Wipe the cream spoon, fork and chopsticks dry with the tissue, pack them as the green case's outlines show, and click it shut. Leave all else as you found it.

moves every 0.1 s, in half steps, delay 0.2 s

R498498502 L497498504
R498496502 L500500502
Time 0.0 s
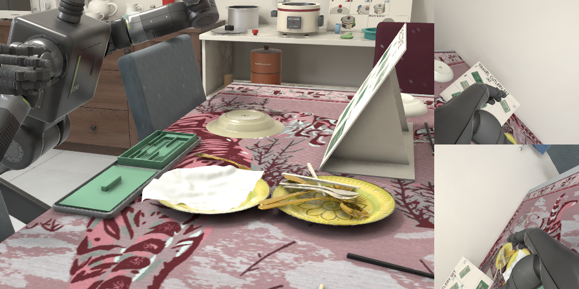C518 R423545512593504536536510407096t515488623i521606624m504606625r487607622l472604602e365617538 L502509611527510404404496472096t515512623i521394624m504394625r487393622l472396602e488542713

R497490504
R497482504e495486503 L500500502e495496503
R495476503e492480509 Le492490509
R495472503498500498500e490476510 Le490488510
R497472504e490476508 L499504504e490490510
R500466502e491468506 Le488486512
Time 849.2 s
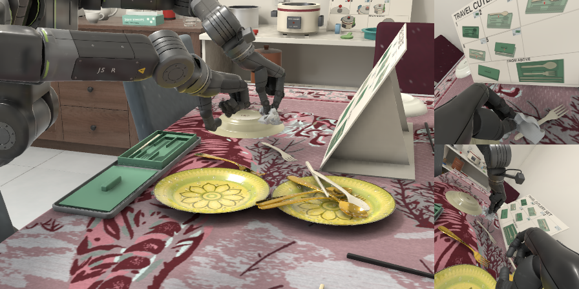C518 R506576515522594527559466573009t518530606i518564608m507544574r490541566l478539560e417529445 L533590579507599485409500459000t516462626i525451625m506453626r490457556l478458551e484531651

L498546500e500518490
L500534502
L498528502
L497522504
L495516507
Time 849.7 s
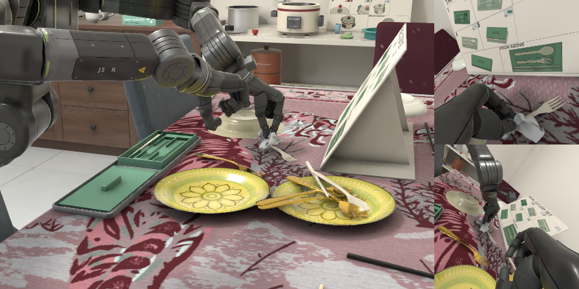C518 R506576515522594527559466573009t518530606i518564608m507544574r490541566l478539560e417529445 L532602578507599485409500458000t516462626i524451625m506453626r490457556l478458551e483537648

L493508515
L490504521
L488504524t500486495m500505497
L487504526t501484495i498507497m500506497
L487502526t501482494i497508497m500507496
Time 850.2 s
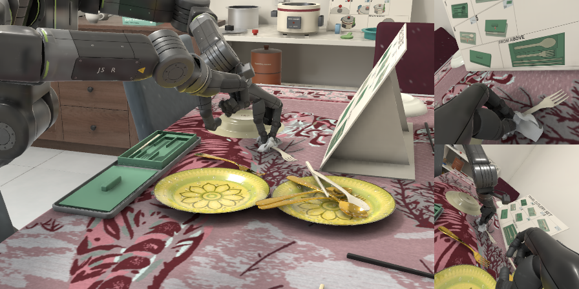C518 R506576515522594527559466573009t518530606i518564608m507544574r490541566l478539560e417529445 L531605581507599485409500458000t516462626i524451625m506453626r490457556l478458551e483538652

L487502526t501481493i497509496m499507496
L488498524t501479492m498508495
L491490519t500481493
L497480506t500483494i497508497m499507496
L503476492t500488496i497506498m500505498e506482491
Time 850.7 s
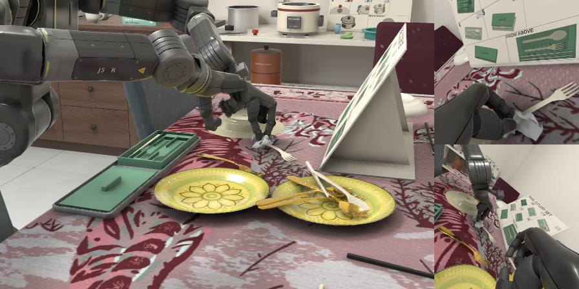C518 R506576515522594527559466573009t518530606i518564608m507544574r490541566l478539560e417529445 L528606587507599485409500458000t516461625i525450626m506453626r490457556l478458551e481538658

L513482472
L524490458
L526496446
L528498444
L528498444
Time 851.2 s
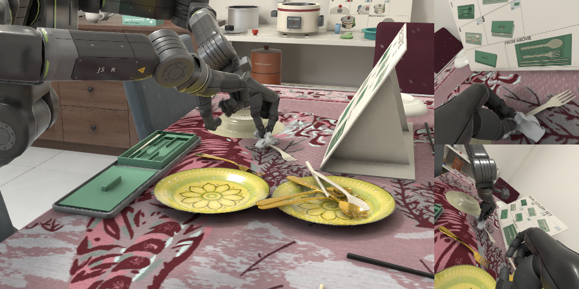C518 R506576515522594527559466573009t518530606i518564608m507544574r490541566l478539560e416529445 L532602580507599485409500458000t516462625i524450626m506453626r490457556l478458551e483537649

L528498446t500486496i498507498e504500434
L526498448t500484495i498507497m500506497
L523498453t500483494i498508497
L513498472t500481493i497509496m499508495
Lt499487496i497507498m499505497
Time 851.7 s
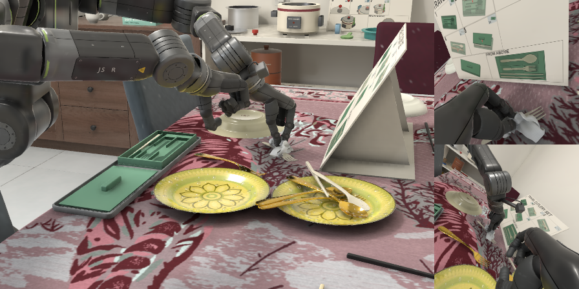C518 R506576515522594527559466573009t518530606i518564608m507544574r490541566l478539560e417529445 L539603566507599486409500458000t516461626i525450626m507452626r490457556l478458551e484538633

hold
hold
hold
hold
hold
